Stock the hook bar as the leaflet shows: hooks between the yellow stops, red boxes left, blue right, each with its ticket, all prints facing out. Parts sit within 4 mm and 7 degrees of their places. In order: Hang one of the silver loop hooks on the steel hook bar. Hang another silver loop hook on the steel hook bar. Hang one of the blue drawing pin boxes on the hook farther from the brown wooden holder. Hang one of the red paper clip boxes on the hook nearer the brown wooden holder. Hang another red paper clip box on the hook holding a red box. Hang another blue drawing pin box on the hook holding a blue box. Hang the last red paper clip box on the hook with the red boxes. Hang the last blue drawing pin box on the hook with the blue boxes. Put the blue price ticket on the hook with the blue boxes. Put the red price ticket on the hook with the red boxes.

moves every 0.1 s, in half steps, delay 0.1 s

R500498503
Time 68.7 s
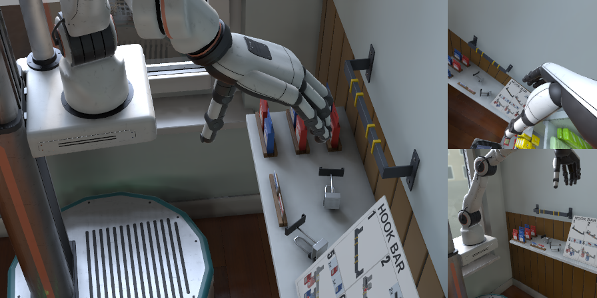C546 R515690446499600501598501519136t521485675i530648677m506649678r482650673l460647646e443660522

Ri499500500m500497500
Ri497500500m500473498r500485502l500497502
Ri494500500m501437479r501441491l502469509
Ri493500499m502423446r502416458l509424494
Rm503443439r503428424l511413455
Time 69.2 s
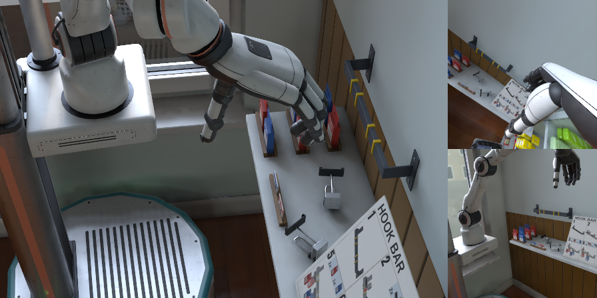C546 R515690446499600501598501519119t521485675i525648677m506601667r483609671l461628653e443660522

Rm502476456r501466433l506444432
Rr501494464l502483451
Rm500498491r501500491l501501480
Rm500500493r501500497l501502494
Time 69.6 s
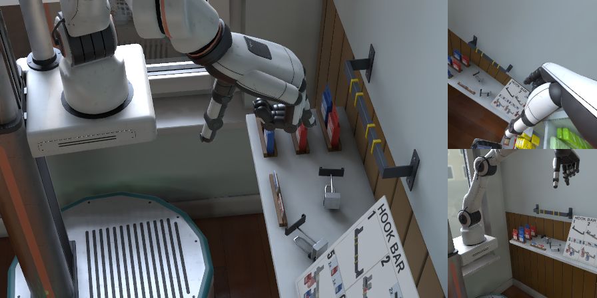C546 R515690446499600501598500519097t521484675i522643678m509562612r485557596l469554591e443660522

B496498500
Rl500501496 B485493500
B471487500
B459482500
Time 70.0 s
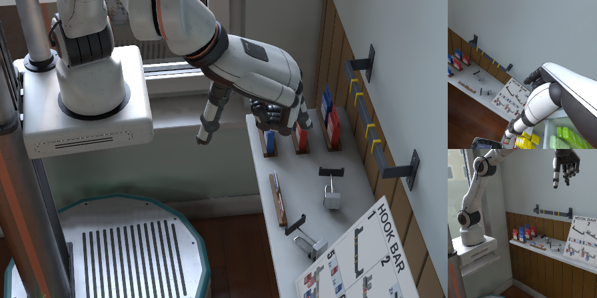C546 R512691443499600501598501520097t521484675i522643678m509562606r486557594l470556585e441660521

B452478500
B449477500
B452479500
B459482500
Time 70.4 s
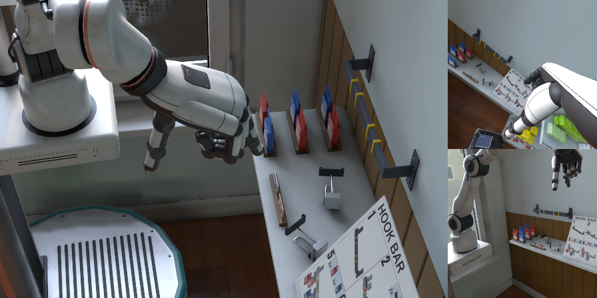C546 R492691429499600501598501519097t521484675i522643678m509562605r486556594l470555585e423660508

B470486500
B483492500
hold
hold
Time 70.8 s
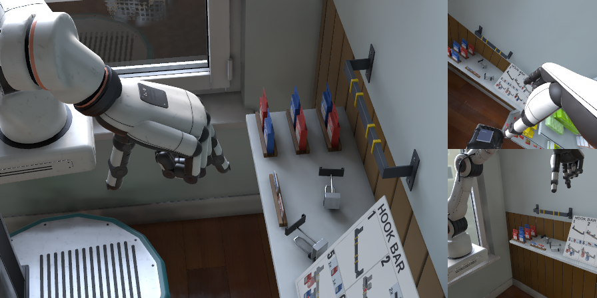C546 R482690422500600501598500519097t521484675i522643678m509562605r486556594l470555585e410659500

hold
hold
hold
hold
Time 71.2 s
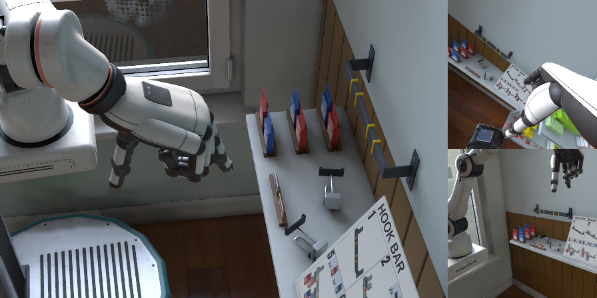C546 R483690423499600501598500519097t521484675i522643678m509562605r486556594l470555585e411660500

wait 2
R500502503
R500510503e500512500
R500518503e500522497
R500526503e500530497
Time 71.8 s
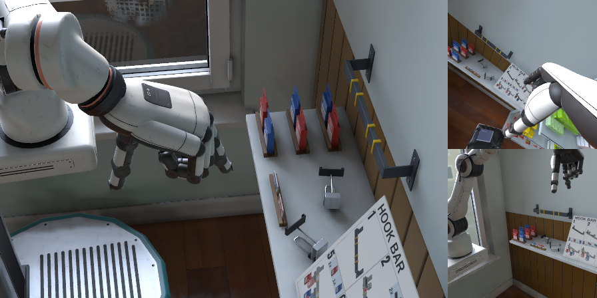C546 R482692423499600501598500519097t521484675i522643678m509562605r486556594l470555585e410660500

R500530503e500536500
R500538503e500540500
R500544503e498540501
R500552503e498538504
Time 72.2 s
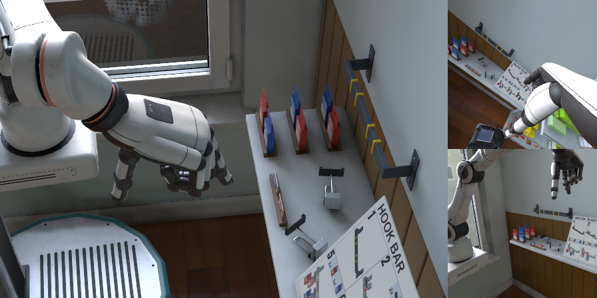C546 R483699423499600501598500519097t521484675i522643678m509562605r486556594l470555585e410668500

R500546503e498540501
R500540503e500540500
R497538502e500540500
R497540502e500542500
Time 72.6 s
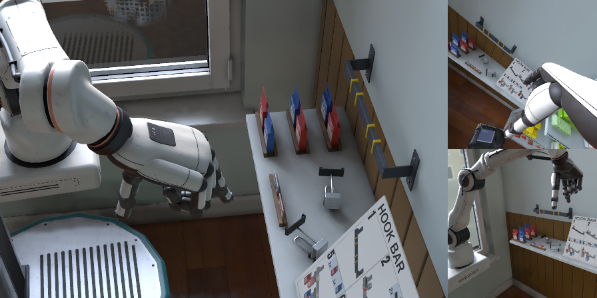C546 R483709423499600501598500519097t521484675i522643678m509562605r486556594l470555585e410676500

R500540503e500542500
R500538503e500542497
R500538503e500542497
R500536503e500542497
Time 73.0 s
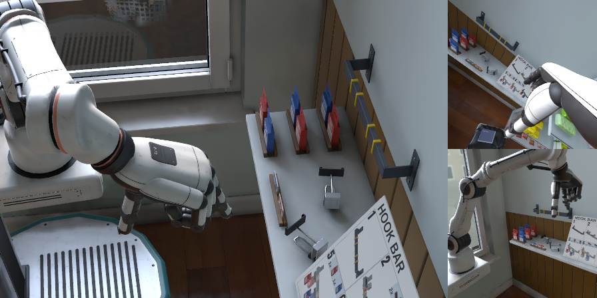C546 R482719423499600501598500519097t521484675i522643678m509562605r486556594l470555585e410686500

R500540503e502542499
R500540503e502542499
R500542503e500542500
R500538503e502542499
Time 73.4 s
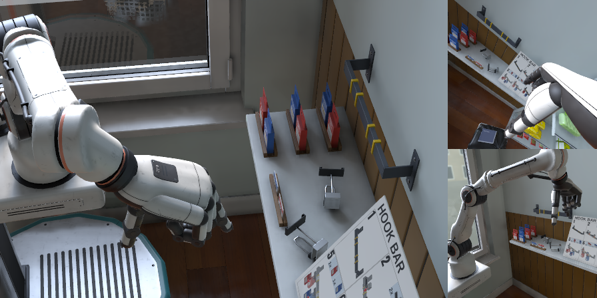C546 R482728423499600501598501519097t521484675i522643678m509562605r486556594l470555585e410695500

R498540501e502542499
R498540501e500542497
R500542503e500542500
R500542503e500542500
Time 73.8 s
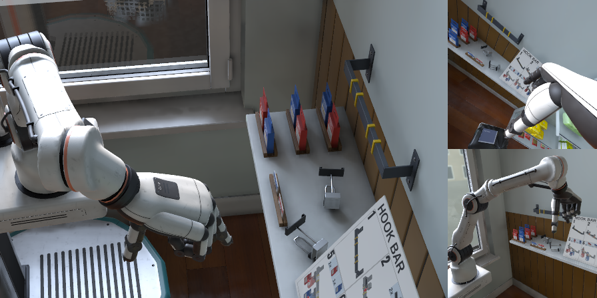C546 R482737423499600501598500519097t521484675i522643678m509562605r486556594l470555585e410704500

R500538503e502542499
R500538503e500542497
R500540503e502542499
R500538503e500542497
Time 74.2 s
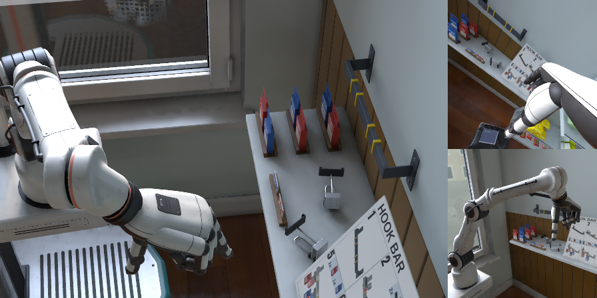C546 R482746423499600501598500519097t521484675i522643678m509562605r486556594l470555585e410713500

R498540501e502542499
R498540501e500542500
R500540503e502542499
R500538503e502542499
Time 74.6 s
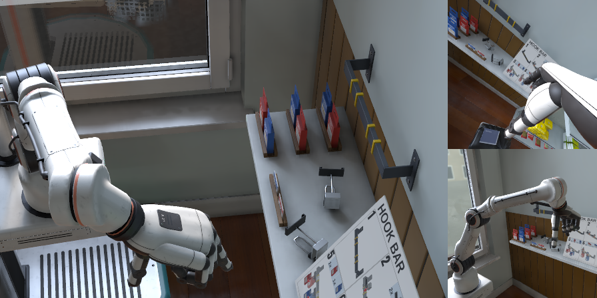C546 R482756423499600501598501519097t521484675i522643678m509562605r486556594l470555585e410722500

R501540502e502542499
R501540502e500542500
R500536503e500542497
R498530501e502544496
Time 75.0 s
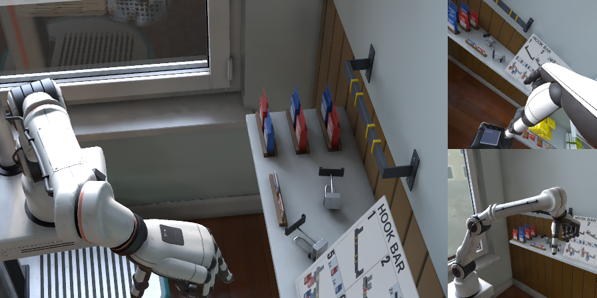C546 R483765423499600501598500519097t521484675i522643678m509562605r486556594l470555585e410732500

R498522501e501538494
R500514503e500524497
R500508503e500510500
hold
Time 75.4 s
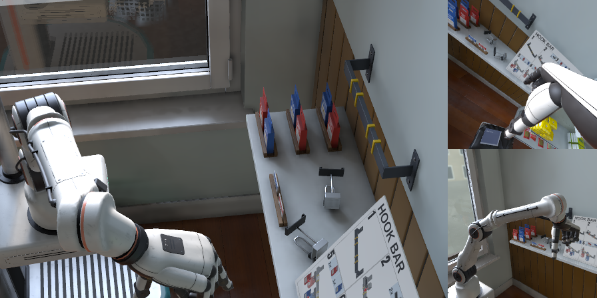C546 R482770423499600501598500519097t521484675i522643678m509562605r486556594l470555585e411739499

hold
R501498504i499501500
R508498514503508498500t500506501i499496500
R517496527507516495500t500511501i500490500
R524496542507520493500t500514501i500488500
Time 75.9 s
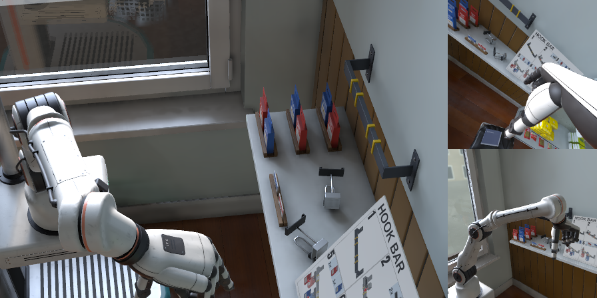C546 R483770424500600502599500517096t521486676i521642678m509562605r486556594l470555585e410739501

R530494550509526491500t500513501i500489500
R533494555510530490500t500513500i500488500
R537494560512532489500t500512500i500488500
R538494561512532489500t500510500i500489500
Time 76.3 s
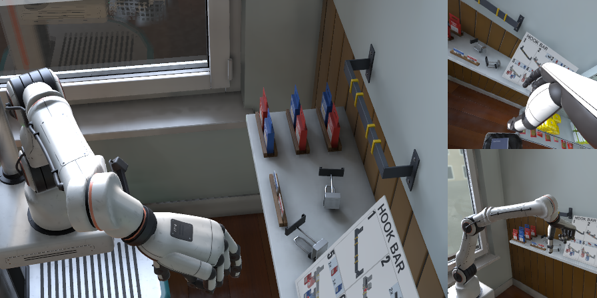C546 R490770434506599509600494498071t522503677i521627678m509562605r486556594l470555585e406733513

R538492561512532489500t500511500i500495500
R536492562512532489500t500510500i500495500
R536494562511532488500t500501500r500501500
R535494561511532488500t500511499i501484498m500500497r500501497l501500498
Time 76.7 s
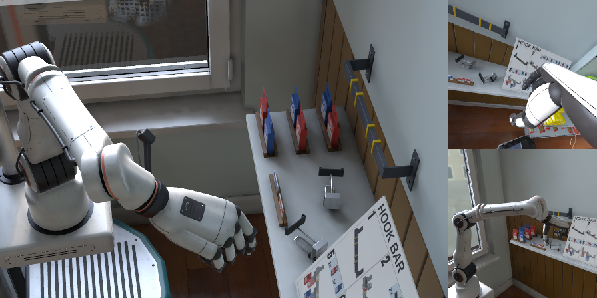C546 R499768448516597516596489473052t522516677i521617678m509562605r486556594l470555585e401728527

R536494562512532489500t500502500i500498500m501500500r500501500l501500500
R537494564512534489500t500511499i500491499m500500499r500500499l501500499
R536494562512534489500t500497500i500507501m500500502r500500502l500500501
R535494561512532489500i500505500
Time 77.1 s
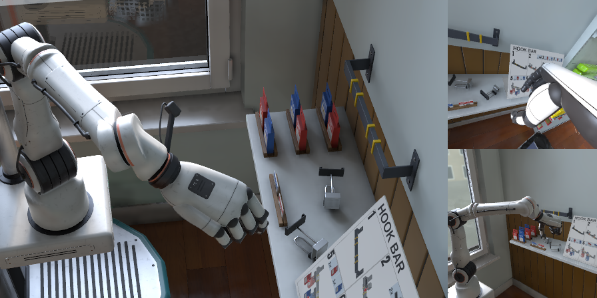C546 R508767461528594520584486448042t522523676i522609678m509562605r486557593l470555584e393726540

R536494562510530490500
R537496564510532490500
R536496562513532491500
R535496561513532491500
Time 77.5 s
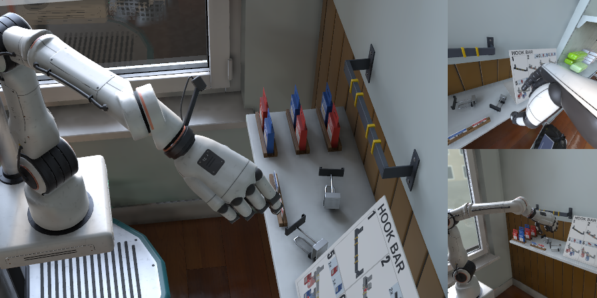C546 R516766475539590520568486428047t522520676i522613678m509562606r486557594l470556585e385727547

R534496556512530489500
R534494556512528489500
R533496558513528491500
R534496559513530491500
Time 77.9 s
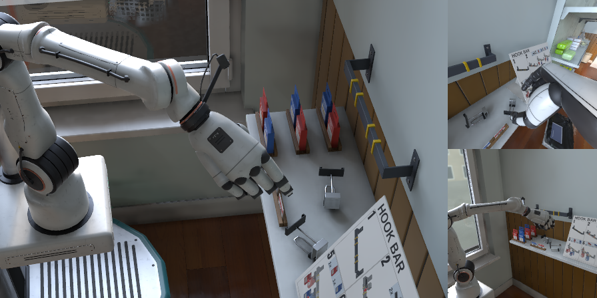C546 R524765487550585517548489413047t522520676i522614678m509562606r486557594l470556585e380727548

R537496560513532491500
R537496557513530491500
R534496552511526492500
R528498547511522495500
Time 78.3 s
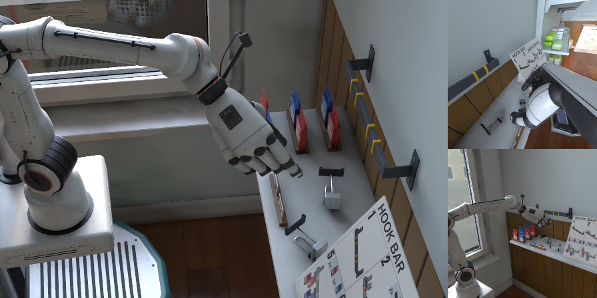C546 R533764500560579512526495404047t522520676i522614678m509562606r486557594l470556585e381727544

R522498536509518496500
R515500521505510497500
R506500508503504498500
hold
